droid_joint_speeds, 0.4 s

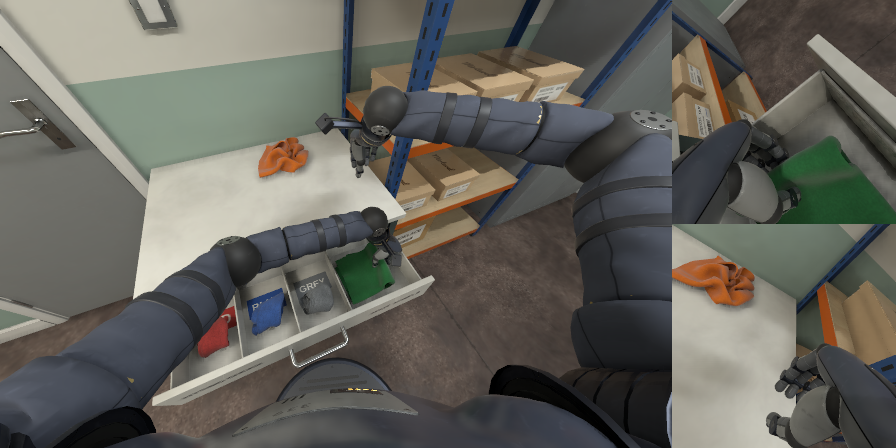R joints 97 35 -94 101 -119 75 -109, 598 -105 982, 0 0 -100, 100 1 0, 24, tips 15 27 124, 21 66 125, 4 67 125, -13 67 121, -28 68 110. L joints 58 -7 -86 66 57 -62 1, 452 -176 720, -8 25 -97, -29 92 26, 20, tips 15 -29 124, 21 -63 126, 4 -64 126, -14 -66 122, -29 -67 110. Torso joints 651. Base. Head -5 52. Camera 125 -7 1355, 61 -5 -79, -9 -100 0

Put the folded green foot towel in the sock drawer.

[0.00, 0.00, 0.00, 0.00, 0.00, 0.00, 0.00, 0.75, 0.000, 0.000, 0.000, 0.000, 0.000, 0.000, 0.000, 0.000, 0.000, 0.000, 0.000, 0.000, 0.000, 0.000, 0.000, 0.00, 0.04, 0.00, 0.07, -0.01, -0.02, 0.02, 0.62, 0.000, 0.002, -0.001, 0.000, -0.006, -0.002, 0.000, -0.007, 0.000, 0.000, 0.000, 0.000, 0.002, -0.006, -0.002, 0.000, 0.000, 0.000, 0.000, 0.00, 0.00]
